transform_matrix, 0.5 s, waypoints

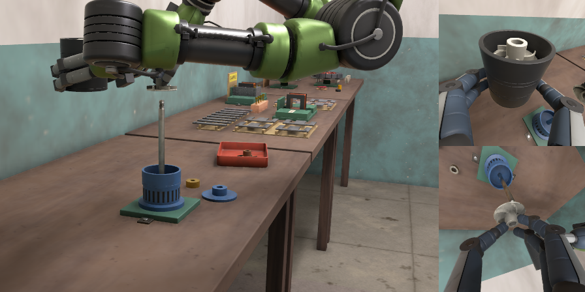R 520 153 261, 30 44 -85, -51 82 25, 10, tips 0 -14 145, 12 17 147, -12 9 145. L 597 292 264, 80 -50 -34, -53 -85 0, 69, tips 0 43 145, 12 -43 146, -12 -43 146. Base. Camera 136 1079 357, 27 -94 -23, -96 -28 2
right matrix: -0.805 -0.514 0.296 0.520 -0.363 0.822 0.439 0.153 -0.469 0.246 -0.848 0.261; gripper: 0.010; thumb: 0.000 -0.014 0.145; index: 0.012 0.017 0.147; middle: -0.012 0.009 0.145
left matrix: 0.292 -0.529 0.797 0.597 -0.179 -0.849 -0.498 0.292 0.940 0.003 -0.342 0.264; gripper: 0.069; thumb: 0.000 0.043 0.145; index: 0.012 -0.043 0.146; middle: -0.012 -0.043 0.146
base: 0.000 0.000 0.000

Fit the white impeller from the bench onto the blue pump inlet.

right matrix: -0.790 -0.545 0.281 0.514 -0.391 0.801 0.454 0.168 -0.473 0.249 -0.845 0.250; gripper: 0.000; thumb: 0.000 -0.009 0.143; index: 0.012 0.010 0.145; middle: -0.012 0.010 0.145
left matrix: 0.291 -0.529 0.797 0.596 -0.179 -0.849 -0.498 0.292 0.940 0.002 -0.342 0.264; gripper: 0.054; thumb: 0.000 0.030 0.144; index: 0.012 -0.032 0.145; middle: -0.012 -0.031 0.145
